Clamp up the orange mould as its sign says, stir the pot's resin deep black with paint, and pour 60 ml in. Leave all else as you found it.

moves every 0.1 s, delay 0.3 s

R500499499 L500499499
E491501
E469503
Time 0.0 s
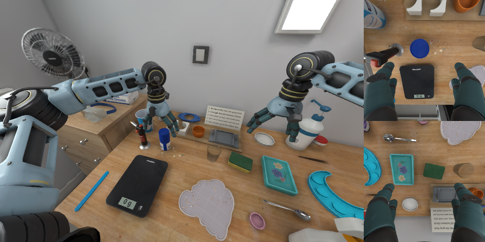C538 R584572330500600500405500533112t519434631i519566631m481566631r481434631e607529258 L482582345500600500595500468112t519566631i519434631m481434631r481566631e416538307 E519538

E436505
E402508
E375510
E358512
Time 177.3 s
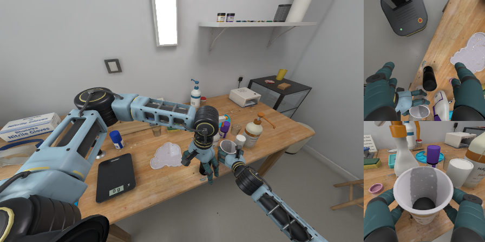C539 R565631349501542591600500499068t519456631i519541631m481539631r481458631e600604231 L521604312500600500429500571112t519566631i519434631m481434631r481566631e445545322 E523539

Rt500495500i500506500m500506500r500495500
Rt500483500i500518500m500520500r500483500
hold
Rt500492499i500511499m500513499r500489499
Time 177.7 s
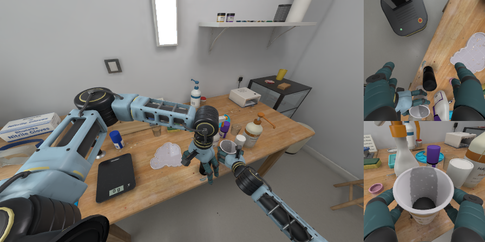C539 R565631349501542591600500499074t519454631i519544631m481542631r481456631e600604231 L521604312500600500429500571112t519566631i519434631m481434631r481566631e445545322 E523539

Ri500503499m500504499r500497499
Rt500502500
R500499498
R500496493
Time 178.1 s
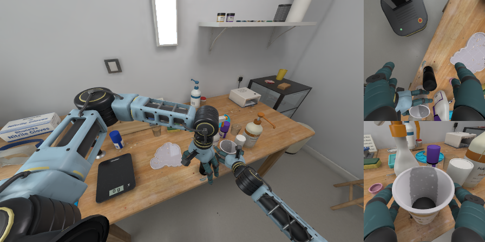C539 R565631349501542591600500499104t519439631i519559631m481559632r481441631e600604231 L521604312500600500429500571112t519566631i519434631m481434631r481566631e445545322 E523539

R500492487e509496493
R499485476
R500480468
R500477462
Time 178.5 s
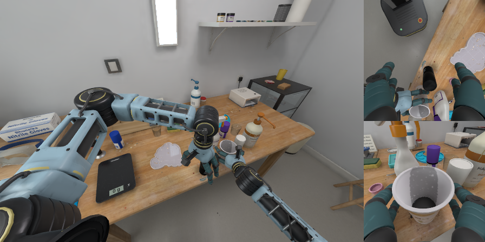C539 R565631348501542591600500499102t519441631i519559631m481559631r481441631e601604231 L521604312500600500429500571112t519566631i519434631m481434631r481566631e445545322 E523539

R500477462
R500481469
R499486478
R499493488e506495495
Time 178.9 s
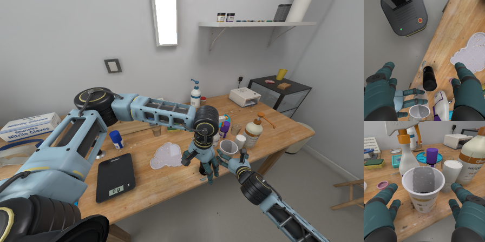C539 R565625339501542591600500499102t519441631i519559631m481559631r481441631e606602224 L521604312500600500429500571112t519566631i519434631m481434631r481566631e445545322 E523539

hold
hold
hold
hold
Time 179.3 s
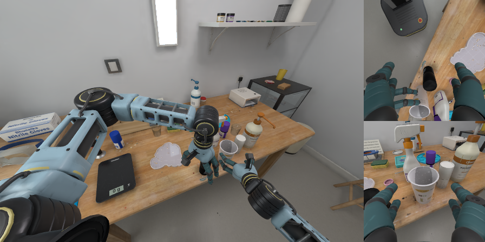C539 R565620330501542591600500499102t519441631i519559631m481559631r481441631e609601219 L521604312500600500429500571112t519566631i519434631m481434631r481566631e445545322 E523539

hold
hold
hold
hold
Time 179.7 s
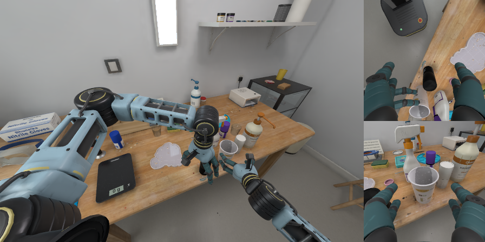C539 R565619330501542591600500499102t519441631i519559631m481559631r481441631e610600219 L521604312500600500429500571112t519566631i519434631m481434631r481566631e445545322 E523539

hold
hold
hold
hold
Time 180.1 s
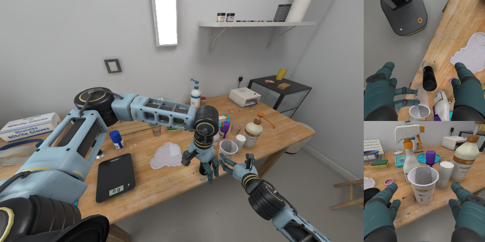C539 R565619330501542591600500499102t519441631i519559631m481559631r481441631e610600219 L521604312500600500429500571112t519566631i519434631m481434631r481566631e445545322 E523539

hold
hold
hold
hold
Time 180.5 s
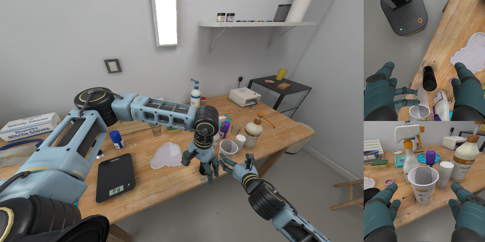C539 R565619330501542591600500499102t519441631i519559631m481559631r481441631e610600219 L521604312500600500429500571112t519566631i519434631m481434631r481566631e445545322 E523539

hold
hold
hold
hold
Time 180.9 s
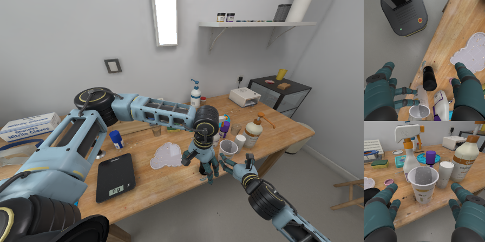C539 R565619330501542591600500499102t519441631i519559631m481559631r481441631e610600219 L521604312500600500429500571112t519566631i519434631m481434631r481566631e445545322 E523539

done
